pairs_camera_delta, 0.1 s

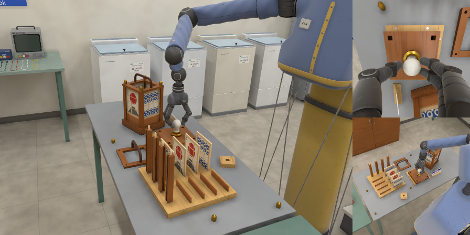R 5 27 1626, -3 91 41, -94 11 -31, 42, tips 0 -33 177, 15 30 178, -15 32 177. Base. Camera 1620, 4 -91 -42

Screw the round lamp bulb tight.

position x=+0 y=-1 z=+0 rotation rx=+0.1 ry=-2.9 rz=-0.9 grip=+2 thumb thumb_x=+0 thumb_y=+0 thumb_z=+0 index index_x=+0 index_y=+2 index_z=+0 middle middle_x=+0 middle_y=-1 middle_z=+0 | base forward=+0 left=+0 turn_left=+0.0
